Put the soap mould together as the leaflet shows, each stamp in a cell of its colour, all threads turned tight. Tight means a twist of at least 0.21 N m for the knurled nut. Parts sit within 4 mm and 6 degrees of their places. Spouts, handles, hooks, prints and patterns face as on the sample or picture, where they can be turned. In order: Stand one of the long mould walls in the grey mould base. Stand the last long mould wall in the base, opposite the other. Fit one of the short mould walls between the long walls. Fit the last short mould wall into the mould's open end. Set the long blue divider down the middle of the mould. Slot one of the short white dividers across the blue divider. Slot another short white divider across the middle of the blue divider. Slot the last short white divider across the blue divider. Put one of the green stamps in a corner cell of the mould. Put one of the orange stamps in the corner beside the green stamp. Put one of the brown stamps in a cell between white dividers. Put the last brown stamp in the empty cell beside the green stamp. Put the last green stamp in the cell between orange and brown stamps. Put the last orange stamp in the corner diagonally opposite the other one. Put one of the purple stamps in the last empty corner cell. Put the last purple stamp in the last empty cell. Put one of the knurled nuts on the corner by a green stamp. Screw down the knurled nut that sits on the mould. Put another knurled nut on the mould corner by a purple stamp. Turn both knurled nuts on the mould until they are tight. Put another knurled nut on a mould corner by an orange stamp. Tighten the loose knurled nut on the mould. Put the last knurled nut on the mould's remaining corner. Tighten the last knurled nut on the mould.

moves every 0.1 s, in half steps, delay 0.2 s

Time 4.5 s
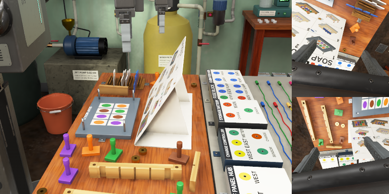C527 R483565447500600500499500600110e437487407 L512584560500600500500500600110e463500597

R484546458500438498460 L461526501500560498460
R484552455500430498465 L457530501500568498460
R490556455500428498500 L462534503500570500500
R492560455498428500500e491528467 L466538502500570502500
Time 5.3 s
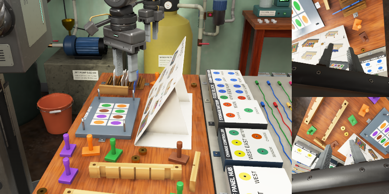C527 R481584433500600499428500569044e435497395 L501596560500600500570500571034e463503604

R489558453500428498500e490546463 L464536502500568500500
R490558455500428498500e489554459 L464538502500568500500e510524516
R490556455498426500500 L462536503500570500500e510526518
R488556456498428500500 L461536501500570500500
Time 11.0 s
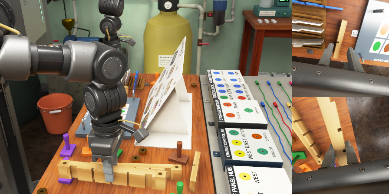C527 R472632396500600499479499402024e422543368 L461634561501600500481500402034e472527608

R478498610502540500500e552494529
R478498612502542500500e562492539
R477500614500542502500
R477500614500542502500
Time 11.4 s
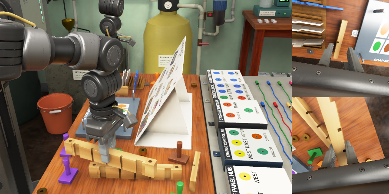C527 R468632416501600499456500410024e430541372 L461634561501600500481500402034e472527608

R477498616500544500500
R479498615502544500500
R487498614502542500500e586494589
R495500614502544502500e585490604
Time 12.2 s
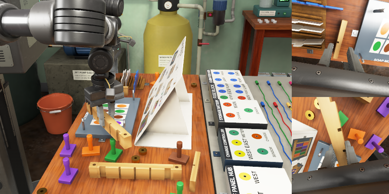C527 R464632460500600499414500449024e462538403 L461634561501600500481500402034e472527608

R537498610502542500500e542480612
R537498610502544500500e534478613
R537500610500544500500e528492613
R535500607500542500500e521506602
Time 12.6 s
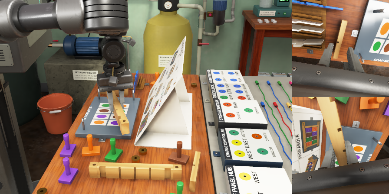C527 R470632482500600500403500476024e473537425 L461634561501600500481500402034e472527608

R531506593500536500500e514514591
R525512576502530498500e509518576
R515518550502520498500e505520550
R511520530502512498500e504518526
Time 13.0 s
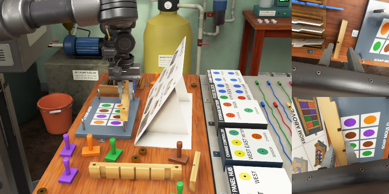C527 R477633502499600499400499503024e477537446 L461634561501600500481500402034e472527608

R505514511e501512514
hold
R500498500
hold
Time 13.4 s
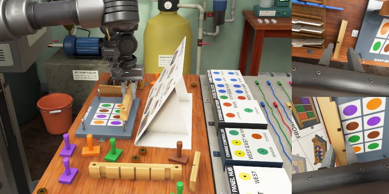C527 R479636507500600500401500511024e478541453 L461634561501600500481500402034e472527608

hold
R498502500
R496506501
R496512501
R498512500
R500508500
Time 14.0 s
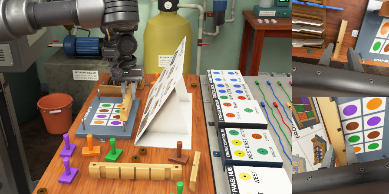C527 R478637507500600500401500511024e478541453 L461634561501600500481500402034e472527608

hold
R500500500
hold
hold
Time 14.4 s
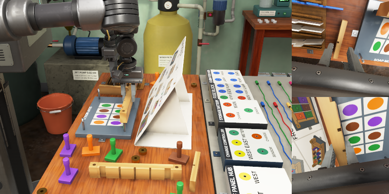C527 R478639508500600500401500511024e478542453 L461634561501600500481500402034e472527608

R500506500
R500512500
R498514500
R498512500500502500500
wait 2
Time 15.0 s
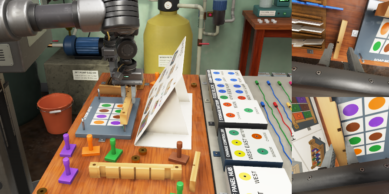C527 R478641508500600500401500510024e478544454 L461634561501600500481500402034e472527608

R500498500
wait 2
R500506500
R500514500
R500522500
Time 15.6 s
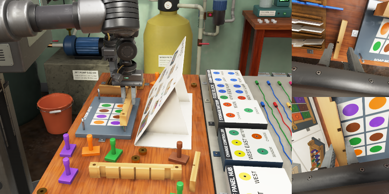C527 R478642508500600500401500511024e478545454 L461634561501600500481500402034e472527608

R500524498
R498526498
R500526500
R500522502
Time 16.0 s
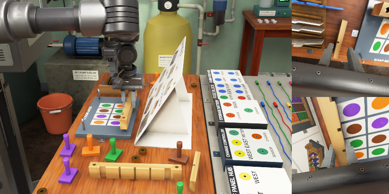C527 R478646507500600500401500511024e478548454 L461634561501600500481500402034e472527608

R500516500
hold
hold
hold
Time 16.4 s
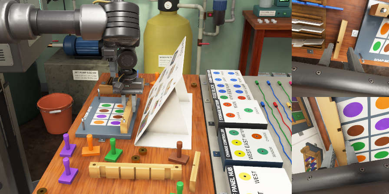C527 R478650508500600500401500511024e478551455 L461634561501600500481500402034e472527608

R498504498500500502514 L502502500
L504502501502500502500
R498502500 L504502501
R500498500 L506500501500500502500
R500478500 L504500499
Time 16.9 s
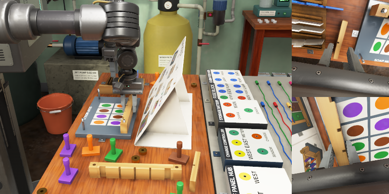C527 R478650508499600500401500511036e478551454 L461634561500600500481500402034e472527608

R500458498
R500440492500494498500e499446488
R501436479500488500507
R502444456500476500500
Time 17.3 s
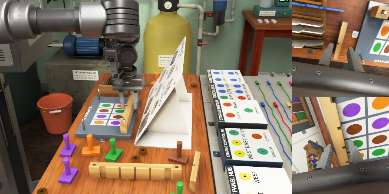C527 R478645507500600500401500511038e478549454 L462634561500600500481500402034e472527608

R505462433500464500500
R508480410500452500500
R509492393500442500500
R509498387500438500500
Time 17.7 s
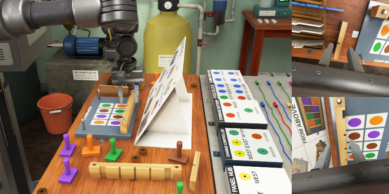C527 R479635498500600500400500492045e478539446 L462634561500600500481500402034e472527608

R508500383500436500500e468482396
R509500385498436500500
R508500383498436500500
R509500385498436500500
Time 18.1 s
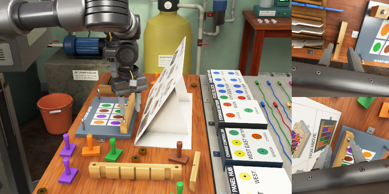C527 R481635476500600500412500453045e473536426 L462634561500600500481500402034e472527608

R508500383500436500500
R509500385500436500500e446490416
R508500383500436500500e443500419
R509500387500436500500e442510423
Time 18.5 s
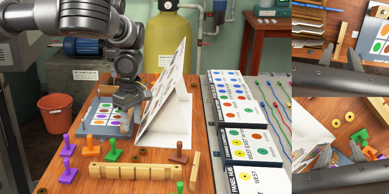C527 R483635453500600500440500420045e464534407 L462634561500600500481500402034e472527608

R508504391498440500500e445518430
R508518410500448500500e458520450
R505530431500460500500e469534462
R503540458500474500500e482538475
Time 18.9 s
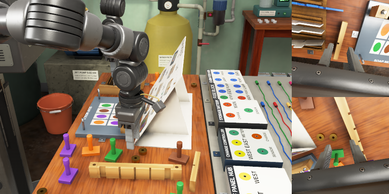C527 R485636432500600500477500403045e453535391 L462634561500600500481500402034e472527608

R501540479498488498500
R502528491498496498500
R500512498
hold
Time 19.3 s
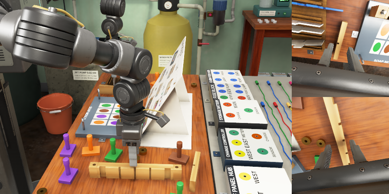C527 R485643424500600500492500400045e449542386 L462634561500600500481500402034e472527608

hold
hold
R502516502
R502532502
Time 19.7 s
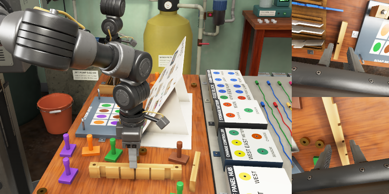C527 R485644424500600500492500400045e449543386 L462634561500600500481500402034e472527608

R500544502500498500500
R500542500
R500536500
R500524498
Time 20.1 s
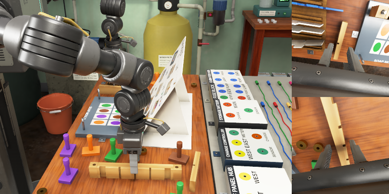C527 R485650424500600500493500400045e450546387 L462634561500600500481500402034e472527608

R500512500
hold
hold
R498500500500500500460
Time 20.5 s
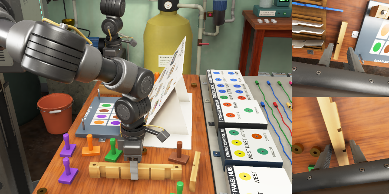C527 R486654424500600500493500400045e451549388 L462634561500600500481500402034e472527608

R498500500500500500460
R500500500500500500460
R500500500500500500470
hold
hold
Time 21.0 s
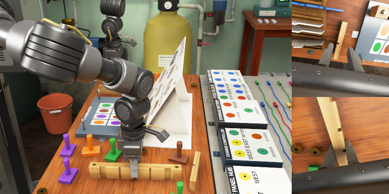C527 R485654424500600500493500400024e451549388 L462634561500600500481500402034e472527608

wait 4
R500476500
R500448500
R500418502
R498408502e483444487
R498412500e487446495
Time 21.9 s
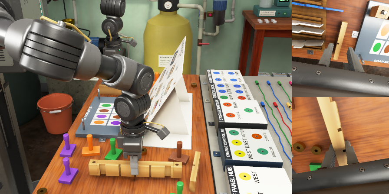C527 R486650424500600500493500400024e450547387 L462634561500600500481500402034e472527608

R500428500
R500458500
R500482500
hold
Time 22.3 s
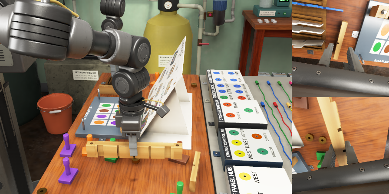C527 R485634424500600500493500400024e447537385 L462634561500600500481500402034e472527608

hold
hold
R480500504500486500500
R457500508500470500500
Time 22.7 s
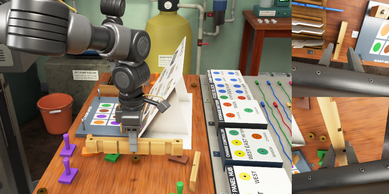C527 R485632424500600500493500400024e447536385 L462634561500600500481500402034e472527608

R432500509500454500500
R419498512500444500500
R414498519500438500500
R418498529500438502500e488496492
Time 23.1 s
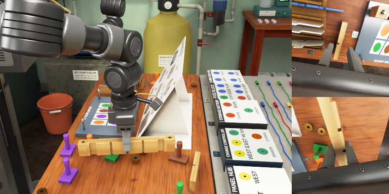C527 R479632425500600500510500401024e444536383 L462634561500600500481500402034e472527608

R431500548500444502500e513492511
R444500570500452502500e540492534
R457500592500458500500e567492559
R469498606500462500500e585492583
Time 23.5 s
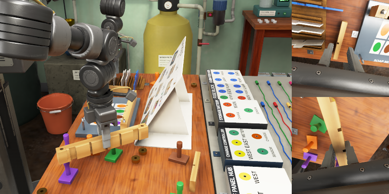C527 R463632430500600500549500413024e441536381 L462634561500600500481500402034e472527608

R474498612500464500500e594492606
R475498614500464502500e591494619
R475498614500464502500e583494631
R474500612500464502500e572498635
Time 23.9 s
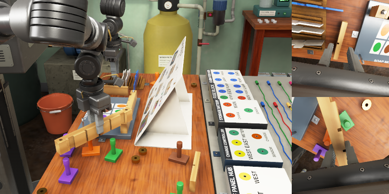C527 R456632449500600500571499429024e457534396 L462634561500600500481500402034e472527608

R474498612502466500500e560500636
R473498615502466500500e549500643
R475498614502464500500e537498643
R475498614500464500500e525498646
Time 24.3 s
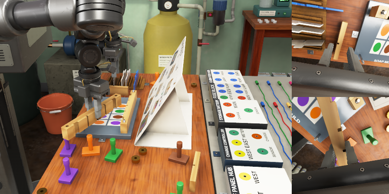C527 R451632471500600500586500448024e471534422 L462634561500600500481500402034e472527608

R474500612500464500500e513502641
R474502611500466500500e505504630
R479506597502470500500
R483512578502476500500
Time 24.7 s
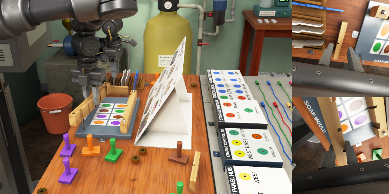C527 R446632494500600499596500471024e477534451 L462634561500600500481500402034e472527608

R489518550502484500500
R493520530500490500500
hold
R498506502
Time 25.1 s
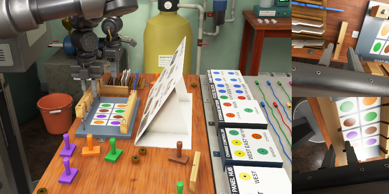C527 R442634510500600500599500487024e477536469 L462634561500600500481500402034e472527608

hold
hold
R500498500
R500500500
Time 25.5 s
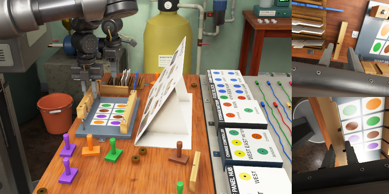C527 R441636511500600500599500489024e476538471 L462634561500600500481500402034e472527608

R500504500
R500510500500498500500
R500514500
R500512500
hold
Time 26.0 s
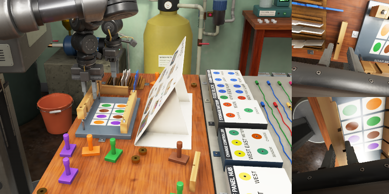C527 R442637511500600500599500490024e477539471 L462634561500600500481500402034e472527608

hold
hold
R500506498
R500512498
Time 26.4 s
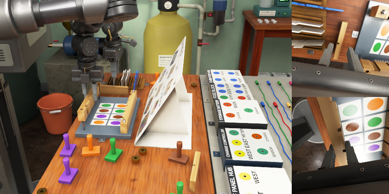C527 R442639511500600500600500490024e477541471 L462634561500600500481500402034e472527608

R500514500
R500510500
R500506500
hold
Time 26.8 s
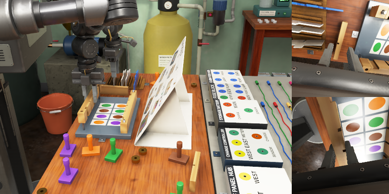C527 R442641511500600500600500490024e477543471 L462634561500600500481500402034e472527608

hold
hold
R500506500 L498520500500502500500
R500514500 L498542500
R500522500 L498562500
